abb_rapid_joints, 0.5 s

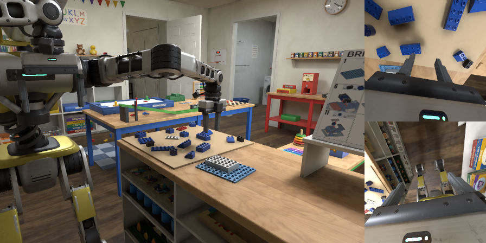R joints 109 11 -78 112 -67 97 -76, 279 20 1049, 0 0 -100, 0 -100 0, 110. L joints 100 15 100 94 -98 -77 -111, 261 593 890, 0 0 -100, 6 100 0, 50. Torso joints 362. Base. Camera 924 -102 1144, -76 61 -23, 63 78 1
T_ROB_R: MoveAbsJ [108.6,11.3,-77.9,111.8,-67.1,97.2,-76.1], vmax, fine, tool0;
T_ROB_R: g_MoveTo 110.0;
T_ROB_L: MoveAbsJ [99.6,15.3,99.6,94.5,-98.4,-77.5,-111.4], vmax, fine, tool0;
T_ROB_L: g_MoveTo 50.5;
Set_torso [361.7];
Set_base [0.0,0.0,0.0];

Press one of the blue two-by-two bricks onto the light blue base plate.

T_ROB_L: MoveAbsJ [101.4,37.0,95.9,88.2,-99.6,-77.3,-134.4], vmax, fine, tool0;
